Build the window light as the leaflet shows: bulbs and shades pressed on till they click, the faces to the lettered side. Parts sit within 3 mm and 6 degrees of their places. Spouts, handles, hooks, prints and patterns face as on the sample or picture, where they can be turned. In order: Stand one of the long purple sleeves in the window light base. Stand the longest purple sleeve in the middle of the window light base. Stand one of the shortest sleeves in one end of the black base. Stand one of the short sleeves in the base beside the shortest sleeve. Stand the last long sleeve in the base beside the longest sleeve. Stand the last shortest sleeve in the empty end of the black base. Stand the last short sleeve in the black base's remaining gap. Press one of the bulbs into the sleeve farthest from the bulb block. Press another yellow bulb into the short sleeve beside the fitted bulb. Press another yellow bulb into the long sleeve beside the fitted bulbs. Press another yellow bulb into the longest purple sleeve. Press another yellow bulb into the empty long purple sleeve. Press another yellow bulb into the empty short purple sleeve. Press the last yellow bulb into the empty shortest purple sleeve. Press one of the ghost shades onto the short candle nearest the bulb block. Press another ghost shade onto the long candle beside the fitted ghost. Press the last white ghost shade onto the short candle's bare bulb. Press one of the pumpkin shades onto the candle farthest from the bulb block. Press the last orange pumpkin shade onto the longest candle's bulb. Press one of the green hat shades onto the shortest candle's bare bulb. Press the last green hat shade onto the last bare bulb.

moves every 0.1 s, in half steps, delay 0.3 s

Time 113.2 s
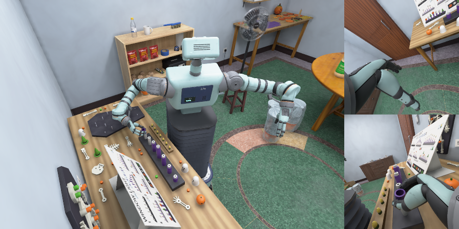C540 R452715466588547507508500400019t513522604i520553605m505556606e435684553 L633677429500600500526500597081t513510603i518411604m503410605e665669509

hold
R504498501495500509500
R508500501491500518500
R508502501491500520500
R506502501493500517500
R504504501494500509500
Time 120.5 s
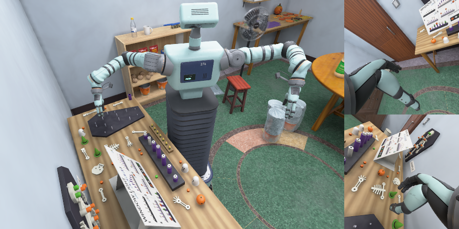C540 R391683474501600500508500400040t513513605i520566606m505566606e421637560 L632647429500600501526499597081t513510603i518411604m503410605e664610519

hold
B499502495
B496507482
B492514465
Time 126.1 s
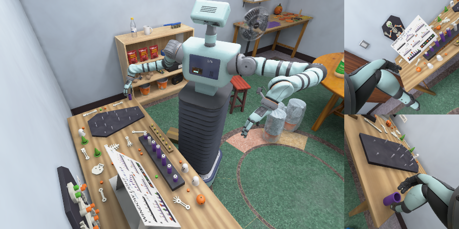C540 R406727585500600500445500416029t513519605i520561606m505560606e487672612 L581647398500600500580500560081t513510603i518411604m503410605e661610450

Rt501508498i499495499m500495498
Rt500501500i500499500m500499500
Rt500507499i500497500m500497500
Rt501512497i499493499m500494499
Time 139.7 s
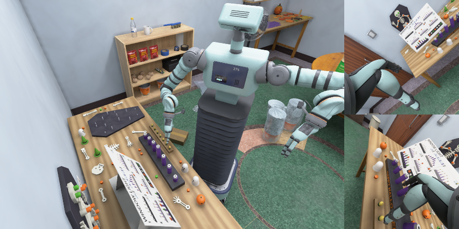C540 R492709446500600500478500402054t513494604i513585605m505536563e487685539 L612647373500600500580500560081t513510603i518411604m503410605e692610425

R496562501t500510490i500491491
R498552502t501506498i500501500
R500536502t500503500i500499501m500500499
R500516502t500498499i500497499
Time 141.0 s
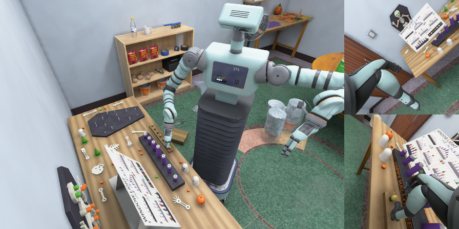C540 R491728445500600500478500403020t513517590i514561590m505536562e491687542 L612647373500600500580500560081t513510603i518411604m503410605e692610425

Ri500501500
Rt500501500i500501500
hold
R500504502t501504500i501496500
R498514502t501505500i500495500
R498522502
R500528502i500496500
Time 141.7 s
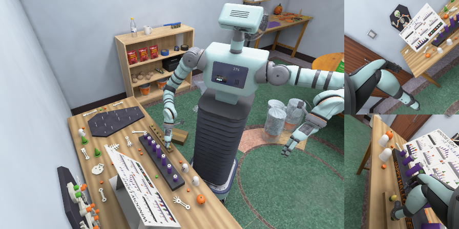C540 R491728445500600500478500403020t513517590i514561591m505537562e492687542 L612647373500600500580500560081t513510603i518411604m503410605e692610425

R500526502t500502500i500495500
R500516502t500502500
R500506502t500503500i500495500
Rt501503500i501495500
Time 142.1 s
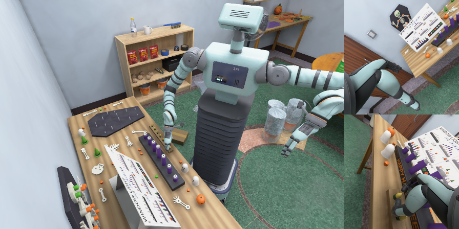C540 R490734445500600500478500402012t514521590i514556591m505537562e493688542 L612647373500600500580500560081t513510603i518411604m503410605e692610425

Rt501503500i501495500
Rt500503500i500495500
Rt500503500i500495500
Rt500499500i500499500
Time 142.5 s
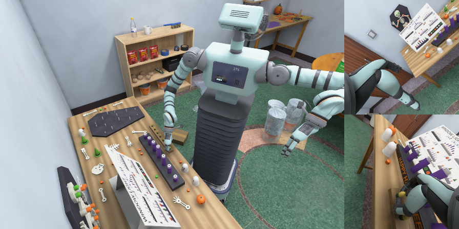C540 R491735445500600500478500403006t515525590i515550592m505537562e493688542 L612647373500600500580500560081t513510603i518411604m503410605e692610425

Rt500502498i500498498m500500499
R500492502t500503498i500497498m500500497
R500476502t501505498i501496498
R500458498500498498500m500500497
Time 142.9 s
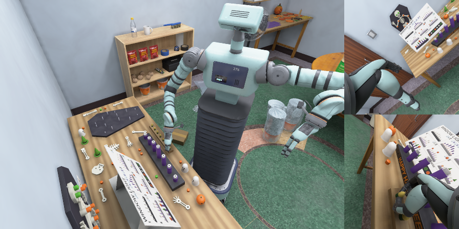C540 R491735445500600500478500403005t515525591i515548592m505536562e493688542 L612647373500600500580500560081t513510603i518411604m503410605e692610425

R500444490500494498500m500500497
R503438473500490500500t500504499
R507444446500488500500m500500497
R511452425500488500500
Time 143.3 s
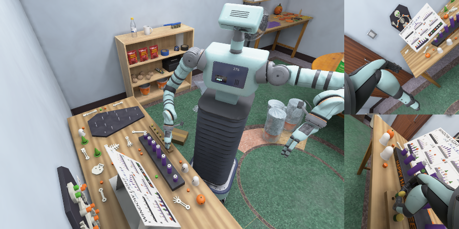C540 R491727444501600500480500402003t515526590i516547591m505537558e490687540 L612647373500600500580500560081t513510603i518411604m503410605e692610425

R513462414500486500500
R515468410500486500500m500501498
R514470408498486500500
R515470410498486500500
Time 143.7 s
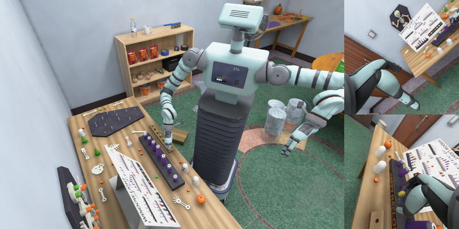C540 R492718431500600500488500401003t515526590i516547591m505537556e487686529 L612647373500600500580500560081t513510603i518411604m503410605e692610425

R515470410498486500500
R515472410498486500500
R513476410498486500500
R511492423498488500500
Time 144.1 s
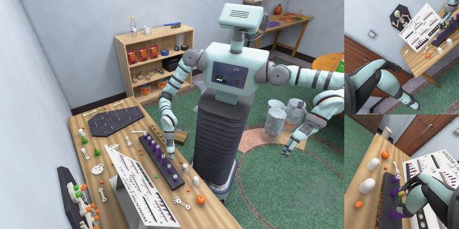C540 R496712408500600500500500400004t515526590i516547592m505538554e486680503 L612647373500600500580500560081t513510603i518411604m503410605e692609425

R508520444498488498500
R504536467498492500500
R500536488498496500500
R498526500
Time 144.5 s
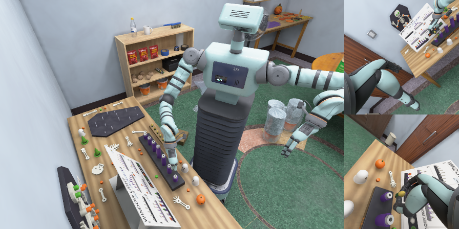C540 R499711391500600500510500401004t515526590i516547592m505538554e489673486 L612647372500600500580500560081t513510603i518411604m503410605e692609425

R499512504
R501502504
hold
hold
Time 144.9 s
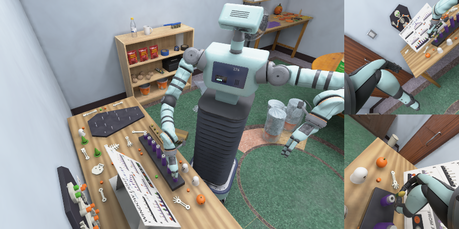C540 R499717389500600500512500401004t515526590i516547592m505538554e491673485 L612647373500600500580500560081t513510603i518411604m503410605e692609425

hold
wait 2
R499504504496500501500
R499512506494500499500
R499514506
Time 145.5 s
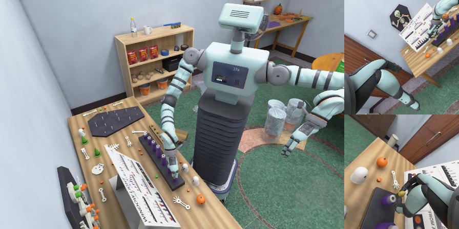C540 R499718389500600500512500401004t515526590i516547592m505538554e491673485 L612647372500600500580500560081t513510603i518411604m503410605e692609425

R499514504498500500500
R500510502
hold
hold
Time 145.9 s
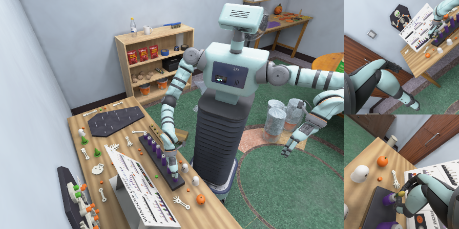C540 R499721389501600497512497401004t515526590i516547592m505538554e492675486 L612647373500600500580500560081t513510603i518411604m503410605e692609425

R499496504
Rt501503499
R498498502t500501500i500499500
R498500502t500499500i500501500
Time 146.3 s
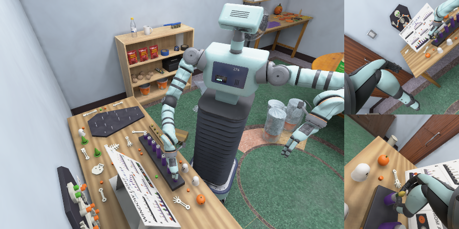C540 R499722389500600497512497401004t515526590i516548592m505538554e492675486 L612647372500600500580500560081t513510603i518411604m503410605e692609425

R501500504t500498500
R501500504t500498500i500502500
Rt500497500i500502500
R498496502t499495500i499507500m500500501
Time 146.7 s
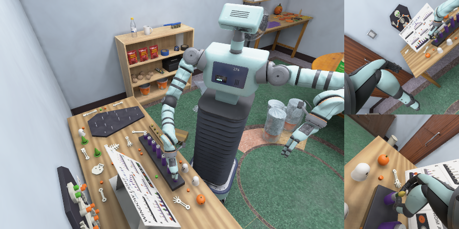C540 R499722389500600497512497401005t515526590i516549592m505538554e492675486 L612647373500600500580500560081t513510603i518411604m503410605e692609425

R498494502t498490501i498513499m500499504
R500492502t498487501i498515499m500500505
R503484508502500500500t499492500m500500505
R504476513m500500505
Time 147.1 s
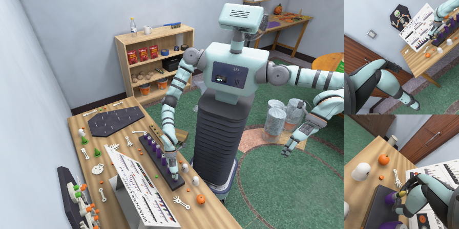C540 R499722389500600497512497401012t514521590i515553592m505538554e492675486 L612647372500600500580500560081t513510603i518411604m503410605e692609425

R508478521504500499500
R511488529504500501500
R508498523
R504506511502500500500
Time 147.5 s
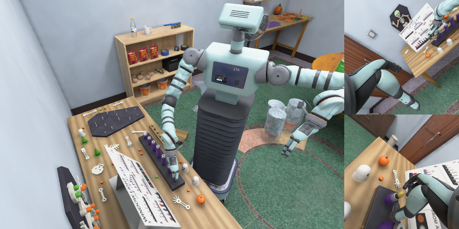C540 R500719391500600498512498401027t513512591i513566591m505537561e491675488 L612647372500600500580500560081t513510603i518411604m503410605e692609425

R501512506
R501516504
R499526506
R497538509
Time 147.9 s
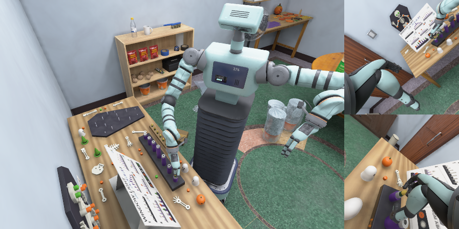C540 R501720394500600500512500401027t513512591i513567591m505537562e491677490 L612647373500600500580500560081t513510603i518411604m503410605e692609425

R495538509
R495536509m499499504
R495536507
R495532507
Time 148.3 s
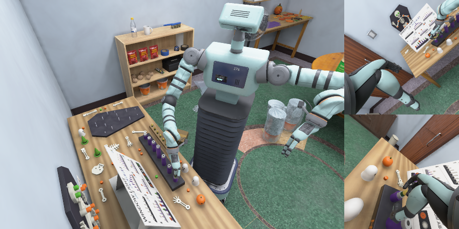C540 R502721394500600497512498401028t513512591i513567591m506538560e491677490 L613647373500600500580500560081t513510603i518411604m503410605e692610425

R497512507m500499505
R499492504m500499505
R500484502
R500482502
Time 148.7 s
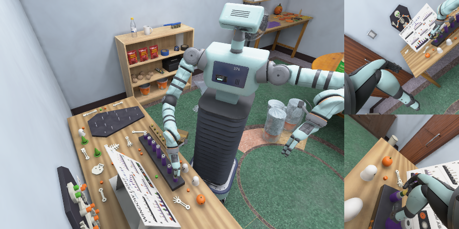C540 R501720394499600497512497401028t513512591i513567591m505537561e491677490 L613647373500600500580500560081t513510603i518411604m503410605e692610425

R501484504m500500499
Rm500500498
hold
hold
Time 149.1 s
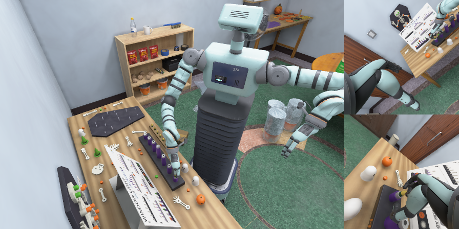C540 R501718394500600500512500401027t513512591i513567591m505536565e491677490 L612647372500600500580500560081t513510603i518411604m503410605e692609425

hold
hold
R500498502
hold
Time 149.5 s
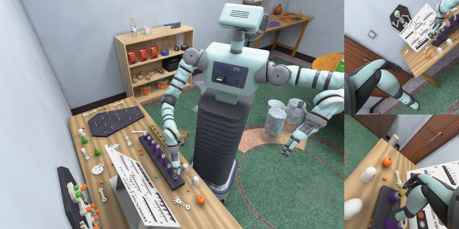C540 R501718394500600500512500401027t513512591i513567591m505536563e491676490 L612647373500600500580500560081t513510603i518411604m503410605e692609425

hold
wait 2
R498482502t500505500i500496501
R497468509t500503500i500498500m500500499
R491472532498504500500t500502500
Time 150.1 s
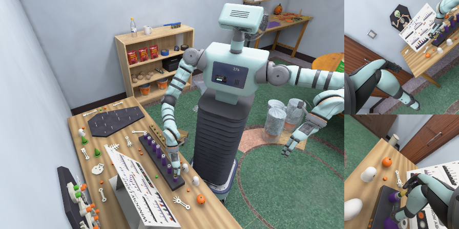C540 R501718394500600500512500401027t513512591i513567591m505536563e491676490 L612647373500600500580500560081t513510603i518411604m503410605e692609425

R485482555498510500500t500499500i500499500
R479492575500512500500t500501499i500497499m500500499
R475500588502512498500t501502500i500498500m500500501
R475504592502514498500t500501500i500498500m500501500e491524585
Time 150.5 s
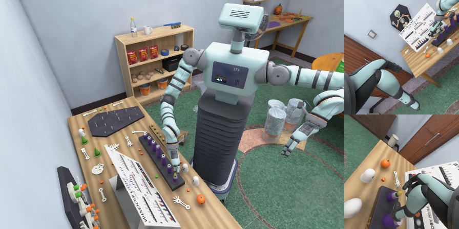C540 R500713398500600499510499400023t513515591i513564591m505536562e488678496 L612647372500600500580500560081t513510603i518411604m503410605e692609425

R474508594500514500500t501501500i500500501m500500501
R474508594500514500500i500498500
R473506592502514500500t500503499i500496499m500500498
R476508594502514500500t500501500i500501500m500501500
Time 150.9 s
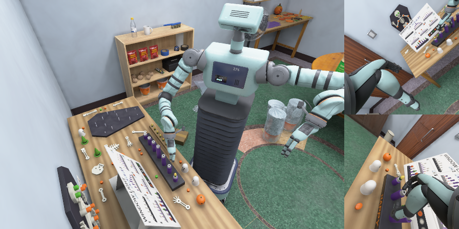C540 R495713417500600499500499400021t513516590i514562591m505537562e485683515 L612647373500600500580500560081t513510603i518411604m503410605e692609425

R476510594500514500500i500502500
R475514590500512500500t500499501m500500501
R478522583502512500500
R482536562502512500500
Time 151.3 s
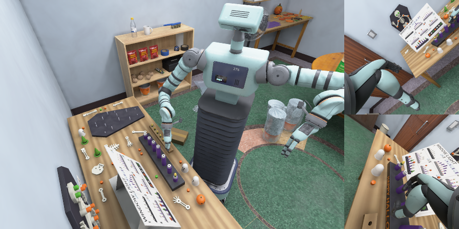C540 R490715437500600499489499401019t514517590i514561591m505537562e484683536 L612647373500600500580500560081t513510603i518411604m503410605e692609425

R488546537500510500500
R495544517500506500500
R499532506
R500516502
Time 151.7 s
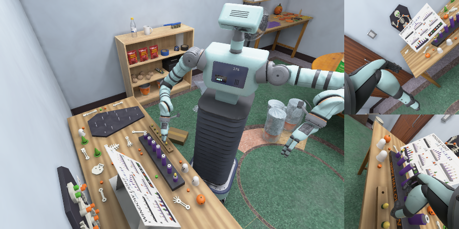C540 R485722453500600499480499402020t514517591i514562591m505537562e488683550 L612647373500600500580500560081t513510603i518411604m503410605e692610425

hold
hold
hold
hold
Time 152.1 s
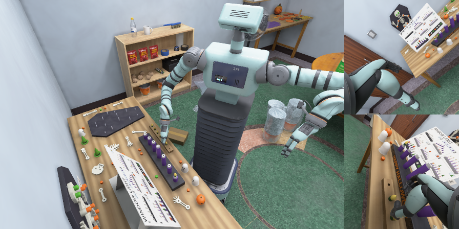C540 R485728454500600499478500402020t514517591i514562591m505537562e490684550 L612647373500600500580500560081t513510603i518411604m503410605e692610425

hold
R502496502
hold
hold
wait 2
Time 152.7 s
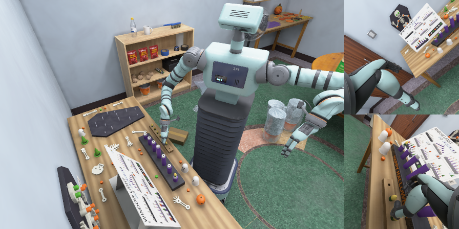C540 R485728454500600499478500402020t514517591i514562591m505537562e490684550 L612647373500600500580500560081t513510603i518411604m503410605e692610425

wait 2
R500508502502502500500t501505500i501495501
R500520502
R500524502i500495500
R500526502i500495500
R500520502t500501500i500495500
R500510502t500502500i501495500
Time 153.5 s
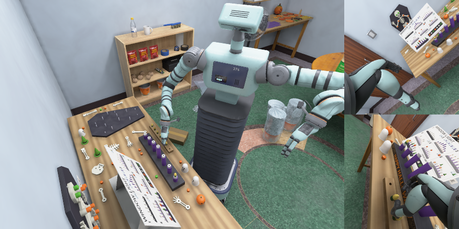C540 R485731454500600500477501403015t514520591i515558592m505537562e491685550 L612647373500600500580500560081t513510603i518411604m503410605e692610425

Rt500503500i501495500
Rt500503500i500494500
Rt500504500i500495500
Ri500494500
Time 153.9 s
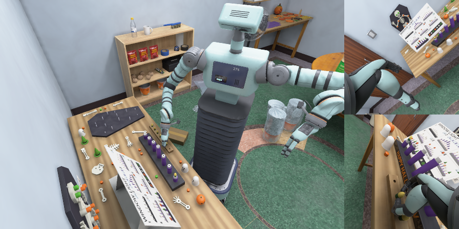C540 R485735454500600500477501403009t514523591i515553592m505537562e492685549 L612647373500600500580500560081t513510603i518411604m503410605e692610425

Ri500496500
Rt500500499i500497498
R498496502t500503498i501496497m500500497
R500484502i501497497
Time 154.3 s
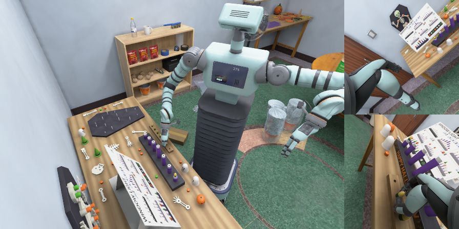C540 R485735454500600500477500403004t514526591i515548593m505537562e492685549 L612647373500600500580500560081t513510603i518411604m503410605e692610425

R500466502498500502500t501505498i501495498
R501450496498498502500m500500497
R502440487500492500500
R504438465500488500500m500500497
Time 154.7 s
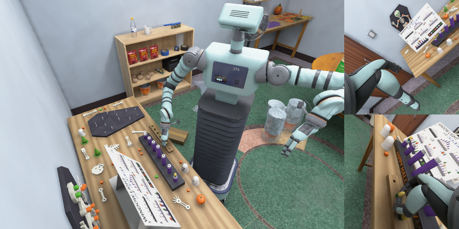C540 R485733454500600500477500403004t514526590i516547592m505537560e491685550 L612647373500600500580500560081t513510603i518411604m503410605e692610425

R508442440500488498500
R509450423500486500500e477500417
R509458415500486500500m500501498e482498408
R509462415500486500500e484492407
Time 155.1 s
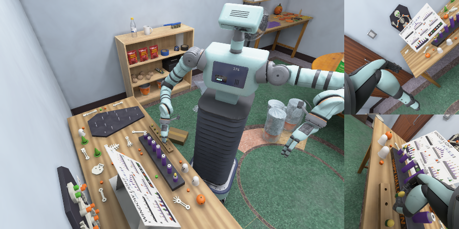C540 R486721448499600500484500401003t515526590i516547592m505537557e485683542 L612647373500600500580500560081t513510603i518411604m503410605e692610425

R509462415500486500500e488488409
R509462415498486500500
R509462415498486498500
R510466417500486498500
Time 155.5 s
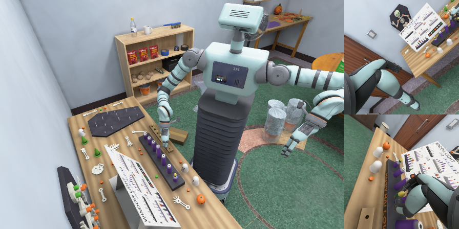C540 R488712429499600501494500400004t515526590i516547592m505538554e481681521 L612647372500600500580500560081t513510603i518411604m503410605e692609425

R510474419500486500500
R507502438498488500500
R503528461498490500500
R501534484
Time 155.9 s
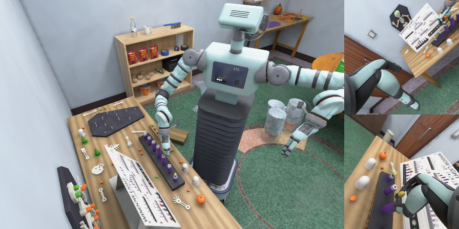C540 R490705409500600501505501400004t515526590i516547592m505538554e481675501 L612647373500600500580500560081t513510603i518411604m503410605e692609425

R500530498498498500500
R499516504
R499504504
hold
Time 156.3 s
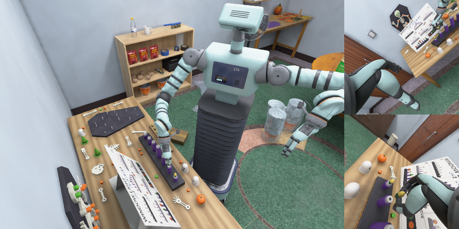C540 R491711401500600501511501401004t515526590i516547592m505538554e484675497 L612647372500600500580500560081t513510603i518411604m503410605e692609425

hold
hold
hold
hold
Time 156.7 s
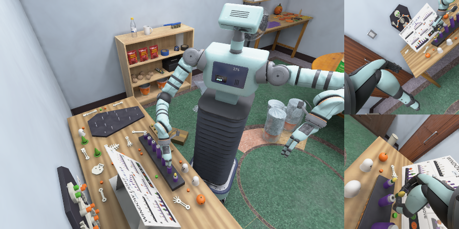C540 R491713401500600500512500401004t515526590i516547592m505538554e484676497 L612647372500600500580500560081t513510603i518411604m503410605e693609425

hold
hold
hold
R499498504
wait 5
